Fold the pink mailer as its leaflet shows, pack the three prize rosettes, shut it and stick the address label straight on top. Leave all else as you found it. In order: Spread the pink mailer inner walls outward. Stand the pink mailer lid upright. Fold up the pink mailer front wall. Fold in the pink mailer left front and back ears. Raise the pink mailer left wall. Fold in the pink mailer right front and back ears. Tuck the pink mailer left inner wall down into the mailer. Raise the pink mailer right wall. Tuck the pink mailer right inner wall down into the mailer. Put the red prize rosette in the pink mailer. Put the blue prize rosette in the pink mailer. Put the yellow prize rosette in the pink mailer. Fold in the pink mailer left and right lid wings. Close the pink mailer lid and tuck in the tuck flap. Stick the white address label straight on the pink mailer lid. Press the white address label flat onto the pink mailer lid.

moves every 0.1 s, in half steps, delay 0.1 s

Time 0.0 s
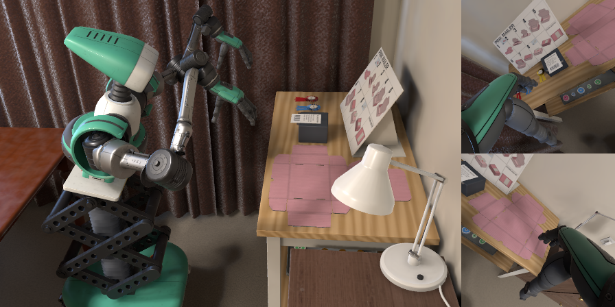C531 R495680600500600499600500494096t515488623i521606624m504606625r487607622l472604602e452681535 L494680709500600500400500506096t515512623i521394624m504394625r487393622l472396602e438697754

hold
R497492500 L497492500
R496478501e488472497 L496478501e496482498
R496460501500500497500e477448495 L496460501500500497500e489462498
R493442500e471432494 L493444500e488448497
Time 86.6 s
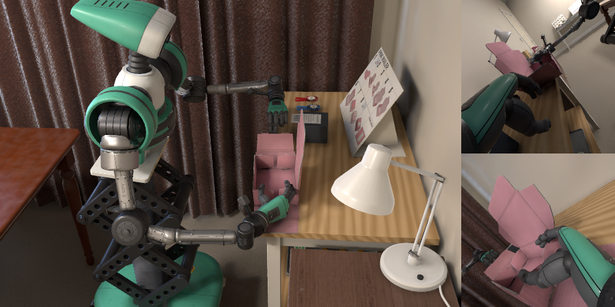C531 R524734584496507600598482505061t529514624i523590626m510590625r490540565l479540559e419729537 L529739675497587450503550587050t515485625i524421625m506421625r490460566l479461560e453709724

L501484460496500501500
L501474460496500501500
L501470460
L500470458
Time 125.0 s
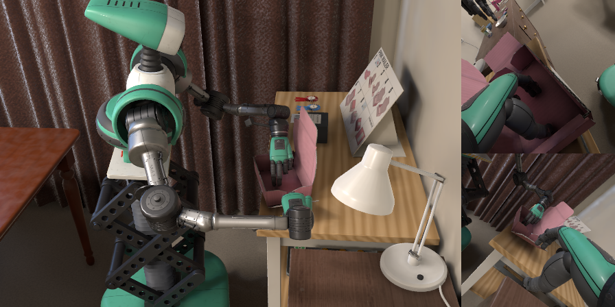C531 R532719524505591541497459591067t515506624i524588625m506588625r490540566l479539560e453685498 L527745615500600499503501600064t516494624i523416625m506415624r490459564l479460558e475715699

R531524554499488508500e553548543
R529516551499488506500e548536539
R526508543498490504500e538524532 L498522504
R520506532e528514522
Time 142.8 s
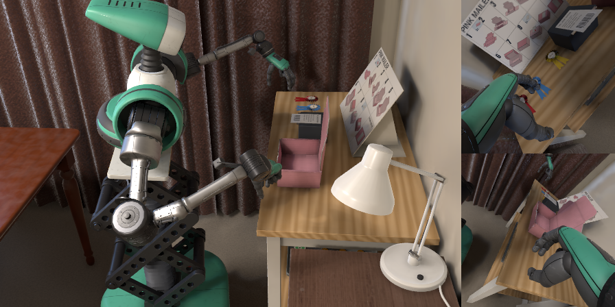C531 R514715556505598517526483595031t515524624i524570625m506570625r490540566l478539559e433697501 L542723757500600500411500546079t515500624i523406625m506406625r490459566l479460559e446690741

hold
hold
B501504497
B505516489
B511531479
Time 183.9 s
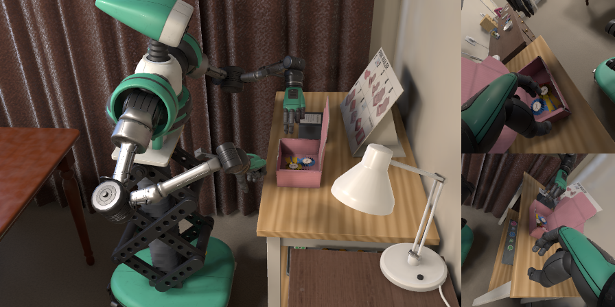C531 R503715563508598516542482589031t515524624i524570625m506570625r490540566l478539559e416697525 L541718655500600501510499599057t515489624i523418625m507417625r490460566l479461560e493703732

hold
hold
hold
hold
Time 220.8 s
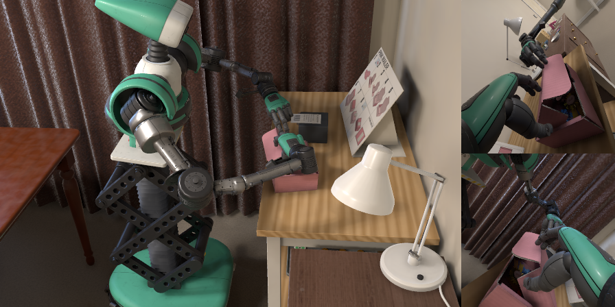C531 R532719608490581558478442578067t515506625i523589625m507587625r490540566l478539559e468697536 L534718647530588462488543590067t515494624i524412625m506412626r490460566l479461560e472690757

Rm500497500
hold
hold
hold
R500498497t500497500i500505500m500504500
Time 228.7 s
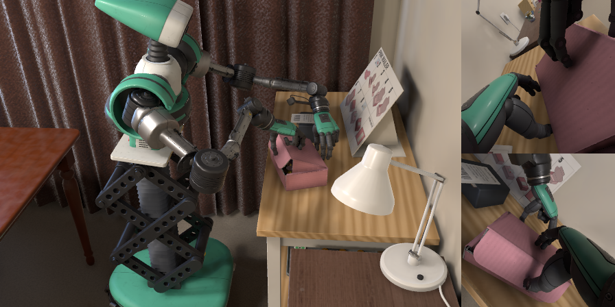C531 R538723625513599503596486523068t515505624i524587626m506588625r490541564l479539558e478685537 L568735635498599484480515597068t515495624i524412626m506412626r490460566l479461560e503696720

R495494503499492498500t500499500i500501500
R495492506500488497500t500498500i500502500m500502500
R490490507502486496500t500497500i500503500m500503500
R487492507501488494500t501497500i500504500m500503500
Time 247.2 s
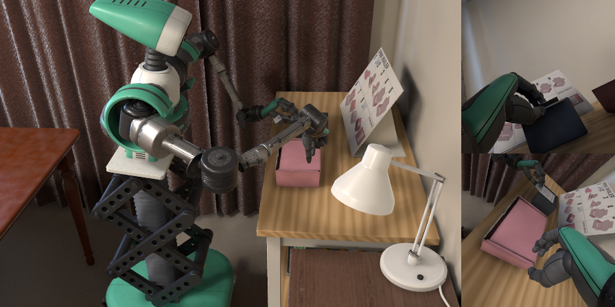C531 R554716600501600500520500598028t515525624i524569625m506569625r490540566l479539559e486676525 L550729693585533458466594506000t515458624i523447625m506446626r490460564l479461558e465670747

Lr500500497l501499498
Lr500500497l500500498
Li498506498r500500497l500500498
hold
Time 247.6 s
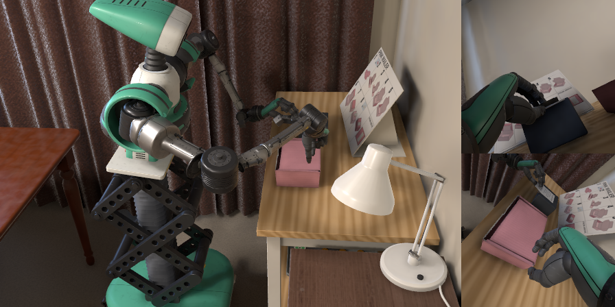C531 R553716600501600500520500598028t515525624i524569625m506569625r490540566l479539559e486676525 L550729693585533458467594506000t515458624i524447625m506447626r490460561l479460555e465670747

Lr500499497l500499498
L496490501
L491476501499500498500
L483458504499500496500t502487495r499499499l500499498
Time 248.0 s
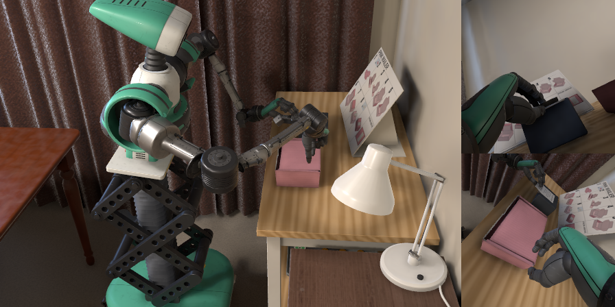C531 R554716600501600500520500598028t515525624i524569625m506569625r490540566l479539559e486676525 L550729693585533458466594506000t515458624i523447625m506447626r491459558l479459553e464670747

L477442506498500494500
L467434509497500492500
Re500500500 L454438508497502492500r500499499e429472511
L444450501500502493500
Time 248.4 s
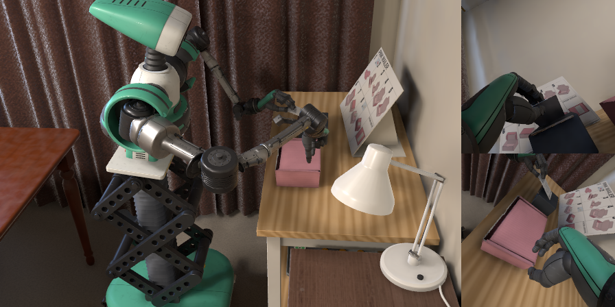C531 R553716601501600500520500598028t515525624i524569625m506569625r490540566l479539559e486676525 L546718694586530458470595505000t515458624i523447625m506448625r490458557l478458551e454666750

L440464484500500493500
L454476457498500494500
L478490425498500494500
L501498398
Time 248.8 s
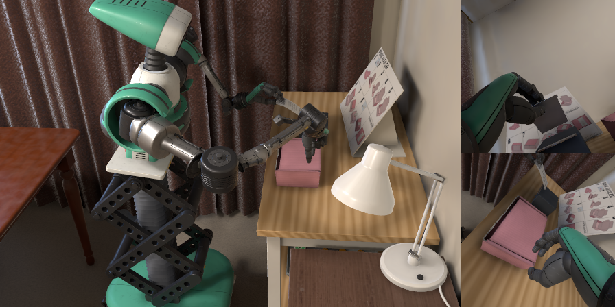C531 R553716601501600500520500598028t515525624i524569625m506569625r490540566l479539559e486676525 L535710691587526458474596505000t515458624i523447625m506448625r490458556l478458551e444662751

L515504386
L518504381499500498500
L516504381500500497500
L516504381500500497500
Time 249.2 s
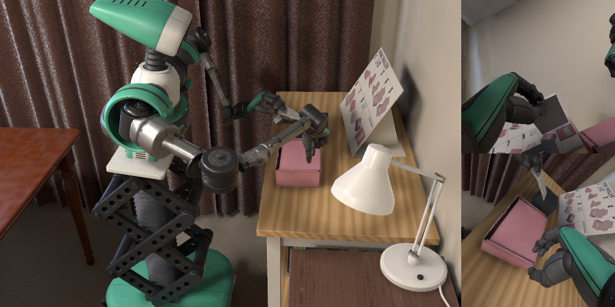C531 R554716601501600500520500598028t515525624i524569625m506569625r490540566l479539559e486676525 L537710670588523458476597504000t515458624i523447625m506448625r490458556l478458551e460669749

L517504382500498497500
L517502382
L517502382499498498500
L515502394499500498500
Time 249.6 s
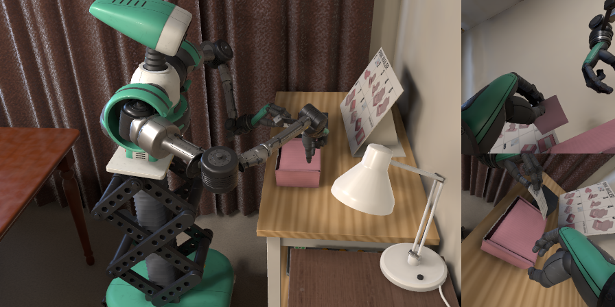C531 R554716601501600500520500598028t515525624i524569625m506569625r490540566l479539559e486676525 L540711646589522459478597504000t515458624i523447625m506448625r490458556l478458551e481679738

L512502410500500497500
L507500441e538522453
L502500472500500500500
hold
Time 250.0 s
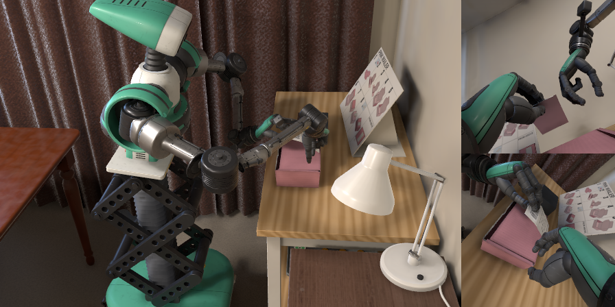C531 R554716600501600500520500598028t515525624i524569625m506569625r490540566l479539559e486676525 L542711628589520459479598503000t515458624i523447625m506448625r490458556l478458551e493688725

hold
hold
hold
hold
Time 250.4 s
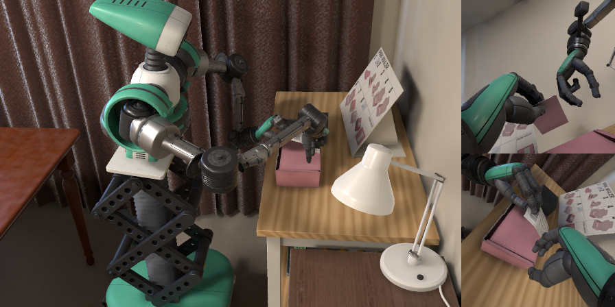C531 R553716600501600500520500598028t515525624i524569625m506569625r490540566l479539559e486676525 L542711627589520459479598503000t515458624i523447625m506448625r490458556l478458551e493688724

L501500502
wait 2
L498500501
hold
R500500503 L500502500
R503502515 L502508499500500503500t500487495r500499500
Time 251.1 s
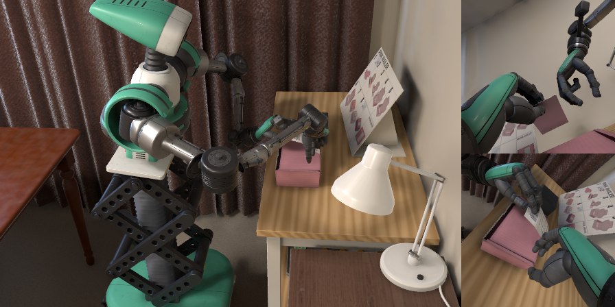C531 R554716600501600500520500598028t515525624i524569625m506569625r490540566l479539559e486676525 L542712627589520459479598503000t515458624i523447625m506448625r490458556l478458551e493688724

R505504531 L502516499502500506500
R508506546500498500500 L499524498502502513500
R510506555 L499528498503502518500
R511508561 L494530499503502522500
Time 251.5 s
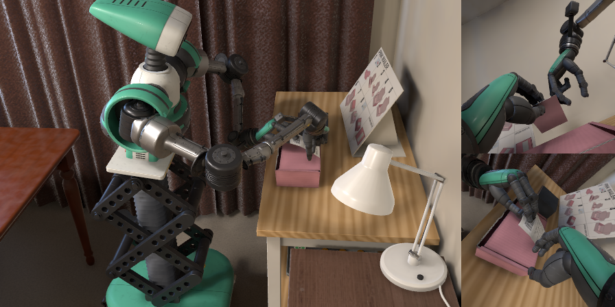C531 R555717607500600500520500598028t515525624i524569625m506569625r490540566l479539559e489676528 L542715627587526459473596504000t515458624i523447625m506448625r490457556l478458551e493689724

R510508562500500500500e524496544 L491528501505500524500
R509510560500498500500 L490524503505500524500
R509510557500498500500 L491516501502500520500
R507520547 L493510500
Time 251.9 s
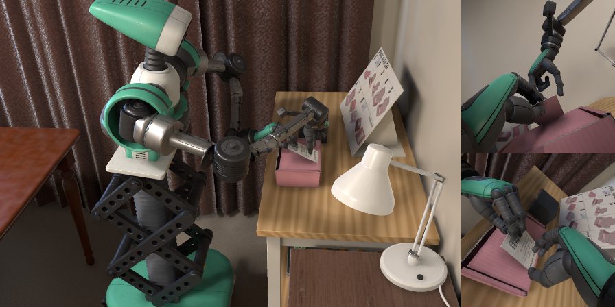C531 R557719619500600500519500598028t515525624i524569625m506569625r490540566l479539559e494676537 L541722627582541460459591507000t515458624i523447625m506448625r490457556l478458551e492688726

R504530534 L497502500501500504500
R500540517
R499542506
R498534501
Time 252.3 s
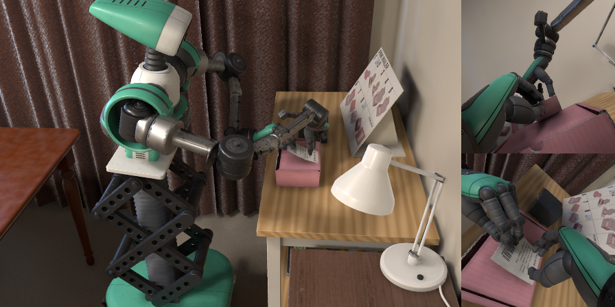C531 R558726625500600500518500598028t515525624i524569625m506569625r490540566l479539559e496679544 L540722627580544460455589508000t515458624i523447625m506448625r490457556l478458551e491688726

R500520500
R500510500
R500502500
hold
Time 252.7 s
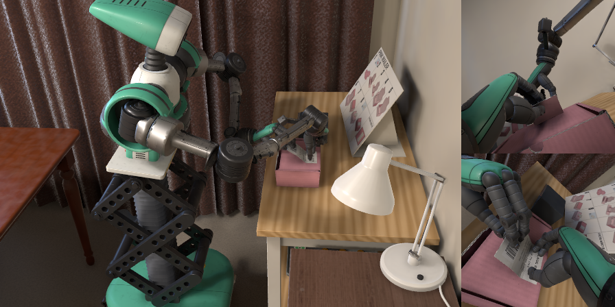C531 R558730625500600500518500598028t515525624i524569625m506569625r490540566l479539559e495681544 L540722627580544460455589508000t515458624i523447625m506448625r490457556l478458551e491688726

hold
hold
R500500500
R500504500
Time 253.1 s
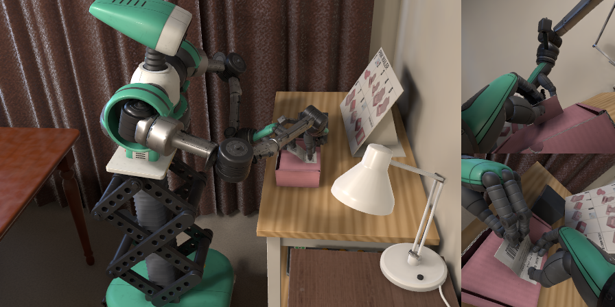C531 R558730625500600500518500598028t515525624i524569625m506569625r490540566l479539559e495681544 L540722627580544460455589508000t515458624i523447625m506448625r490457556l478458551e491688726

R500510500
R500514500
R499516498 Li499505498
R499516498
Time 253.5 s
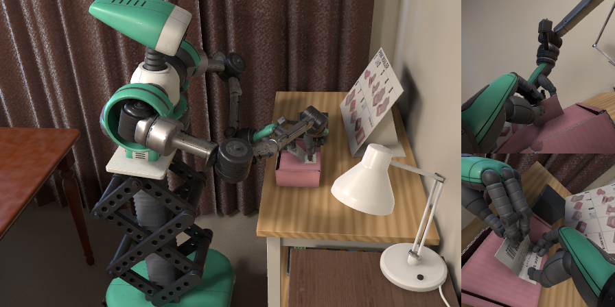C531 R558730626501600500518500598029t515525624i524569625m506568625r490540566l479539559e495681544 L540722627580544460455589508000t515458624i523447625m506448625r490457556l478458551e491688726

hold
Rt500500501
Rm500501501
hold
R499518498 Lt500494498i500503499m500504498
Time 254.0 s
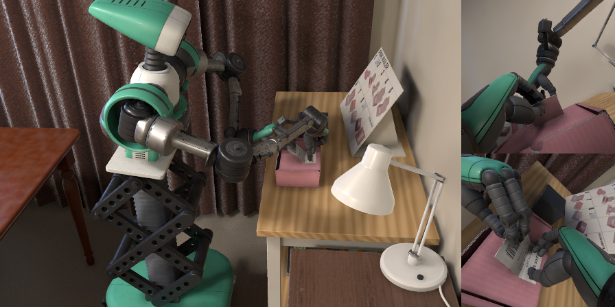C531 R558730626501600500518500598028t515525624i524569625m506568625r490540566l479539559e495681545 L540722627580544460455589508000t515458624i523447625m506448625r490457556l478458551e491688726

Lt501500500i500501500m500501500
R499516498m500502500 Lt500501500i500499500m500499500
Lt500501500i500498500m500498500
L503500500t500502500i500497500m500497500
R499514498 Lt500502500i500497500m500497500
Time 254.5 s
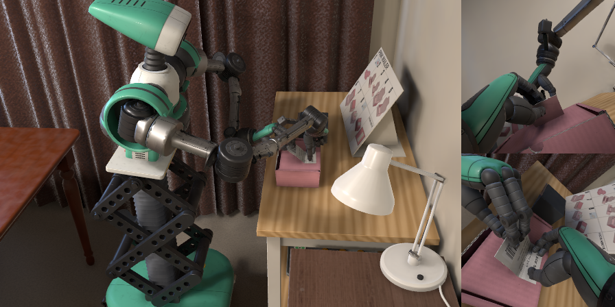C531 R558730626501600499518500598029t515525624i524569625m506569625r490540566l479539559e495681545 L540722627580544460455589508000t514460624i523446625m506447626r490457556l478458551e491688726

Rm500501501 Lt500509500i500492500m500491500r500502503l500501503
Lt500512500i500492500m500491500r500503504
Rm500500501 Lt500512499r500503504l501503504
Lt500508499r500501505l501501504
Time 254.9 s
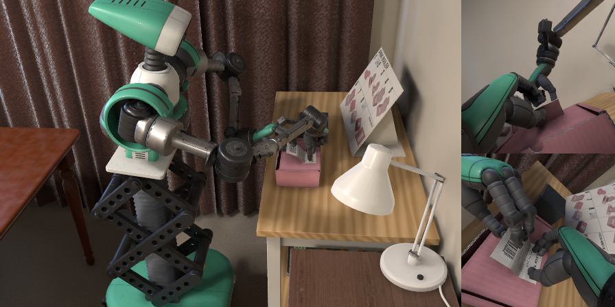C531 R558730626501600500518500598029t515525624i524569625m506569625r490540566l479539559e495681545 L540722627580544460455589508014t515468624i523438625m506439625r490459559l478459553e491688726

Lr500500504l500500503
Rt500499500 Lr500499503l500500503
Lt500500501r500500502
L501498502t500499501r500500502l500500502
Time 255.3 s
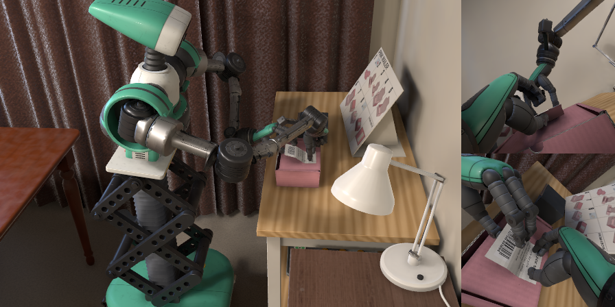C531 R558730626501600500518500598029t515525625i524569625m506569625r490540566l479539559e495681544 L540722627580544460455589508024t515475623i523436625m506436626r490460564l478461557e491688726

Lt500498501
L502498499t499497500
L502498499t499497500
Rt501500500 Lt499497500
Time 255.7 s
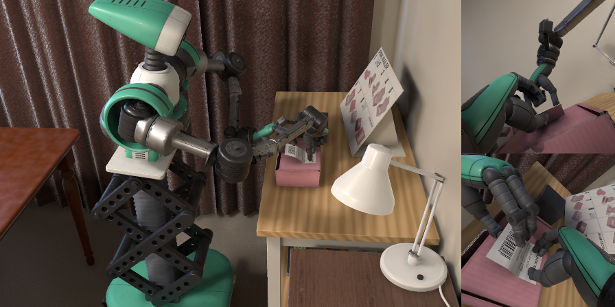C531 R558730626501600500518500598029t515524624i524569625m506569625r490540566l479539559e495682544 L540722627580544460455589508023t516474624i523436625m506436626r490460566l478461559e491688726

Rm501501500 L496496501
L487494502t499498500
L478492503
R499514498t500500501 L466486504t500496499e496496508
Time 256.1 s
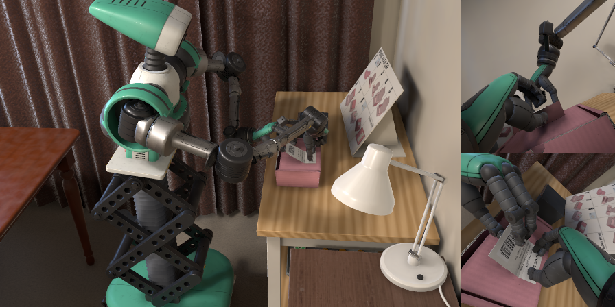C531 R558730626501600500518500598029t516525624i524569625m507569625r490540566l479539559e495682544 L539721627580544460455589508022t514473625i523436625m506436626r490460566l478461559e491688727

L460482514t501495499
Rt496503500i500498500m499498500r500500499l500500499 L463480527
Rt495504499i500497499m499496499r500500497l500500497 L473480551t502493498
Rt494501500i500498500 L483478579
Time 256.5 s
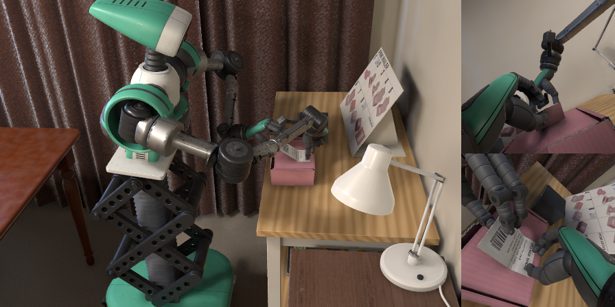C531 R557730626500600500519500598024t521530624i524568625m507569625r490540566l479539559e495682544 L533719630581544460456589508023t514474625i523436625m506436626r490460566l478461559e488686730

R499512498t497496501i500502501m500501501r500500497l501500497 L492480599t501495499
Rt497495501l500501499 L498480604
R502514499r499500500l500500501 L500484593t501500500
Rr500500502l500500502 L500486576t500501500
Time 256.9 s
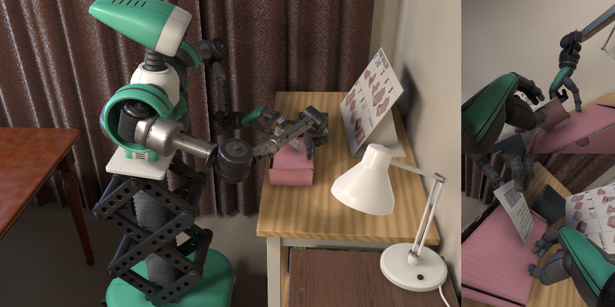C531 R557730626500600500519500598021t517530624i523566625m506566625r491540562l479539556e495682544 L531714648581544460455589508016t515467624i523436625m506436626r490460566l478461559e472676744

Rr500500502 L500490552t500502500
L501496526t500503500
L502500506
Lt499502501
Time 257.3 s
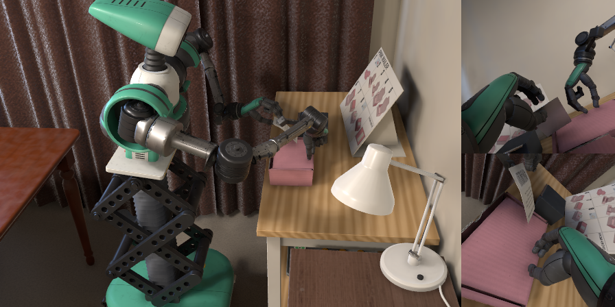C531 R557730626501600500518500598021t517530623i523566625m506566625r490540564l479539558e495682544 L530712659581543460456589507017t516468624i523436625m506436626r490460566l478461559e459669749

R500516497 Lt499502501
hold
R500514497
L504502499
